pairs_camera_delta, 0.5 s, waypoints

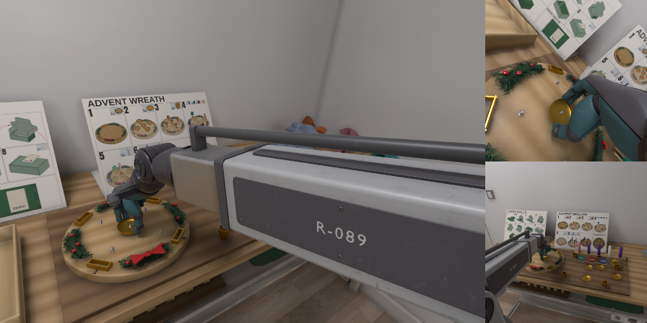R -271 145 655, -10 89 44, -75 -36 55, 49, tips 15 15 122, 24 79 123, 7 78 123, -8 29 64, -17 31 56. Base. Camera 493, 10 -90 -43

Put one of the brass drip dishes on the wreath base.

position x=+0 y=+4 z=+2 grip=-14 thumb thumb_x=+0 thumb_y=+2 thumb_z=+0 middle middle_x=+0 middle_y=-1 middle_z=-1 ring ring_x=+0 ring_y=+0 ring_z=+0 little little_x=+0 little_y=+0 little_z=+1 | base forward=+0 left=+0 turn_left=+0.0
